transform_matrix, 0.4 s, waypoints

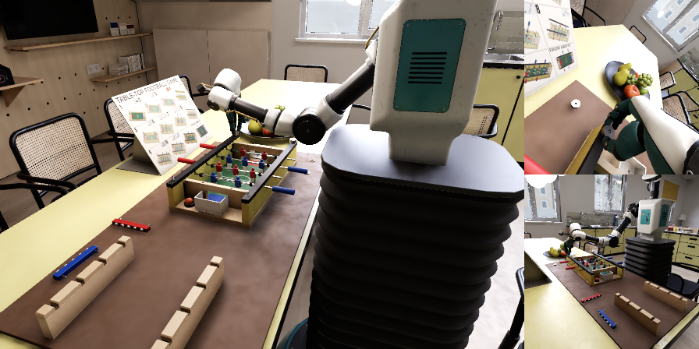R 550 -358 868, 1 0 -100, 7 -100 0, 17, tips 14 31 123, 24 62 125, 6 63 124, -10 43 56, -22 41 51. Base. Camera 77 759 1286, 28 -85 -45, -95 -31 0
matrix: 0.997 0.071 0.007 0.550 0.071 -0.997 0.003 -0.358 0.007 -0.003 -1.000 0.868; gripper: 0.017; thumb: 0.014 0.031 0.123; index: 0.024 0.062 0.125; middle: 0.006 0.063 0.124; ring: -0.010 0.043 0.056; little: -0.022 0.041 0.051
base: 0.000 0.000 0.000

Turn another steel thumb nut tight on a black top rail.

matrix: 0.997 -0.080 0.000 0.550 -0.080 -0.997 -0.001 -0.358 0.000 0.001 -1.000 0.868; gripper: 0.002; thumb: 0.020 0.047 0.118; index: 0.022 0.056 0.123; middle: 0.006 0.056 0.122; ring: -0.011 0.043 0.056; little: -0.021 0.041 0.052
